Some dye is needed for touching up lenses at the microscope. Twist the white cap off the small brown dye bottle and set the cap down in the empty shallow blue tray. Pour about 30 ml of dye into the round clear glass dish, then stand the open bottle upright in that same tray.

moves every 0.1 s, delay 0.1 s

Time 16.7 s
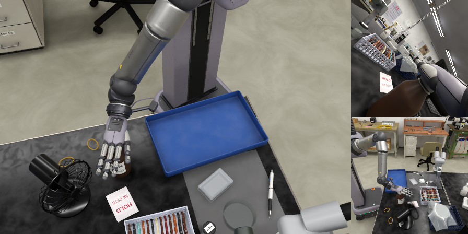C555 R466699351495588453490453412026t547587562i522621581m503629586r485622582e506610406

R503533503500476500500
R503537504500472499500
R502538504501470499500
R497505494501504500500
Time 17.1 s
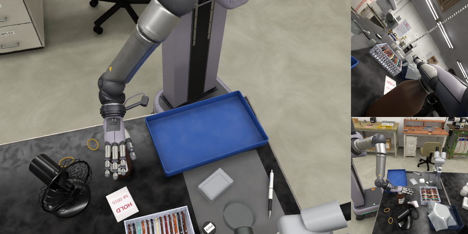C555 R468699352506588453514452413026t547587562i522621581m503629586r485622582e501615404

hold
hold
hold
hold
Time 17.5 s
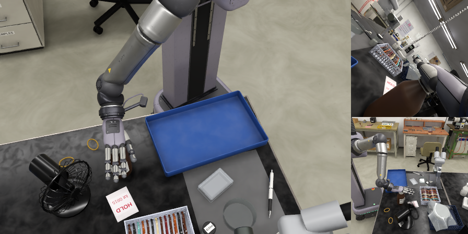C555 R468698350504589455511455412026t547587562i522621581m503629586r485622582e503613405

R499505500499500499500
R499502500499501499500
R498497500499504499500
R497492501499508499500
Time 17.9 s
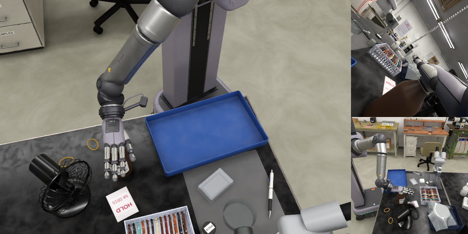C555 R468698350504588453511453412026t547587562i522621581m503629586r485622582e503613405

R497489502499513498500
R497487504499517498500
R498490504499517499500
R498494502499515499500
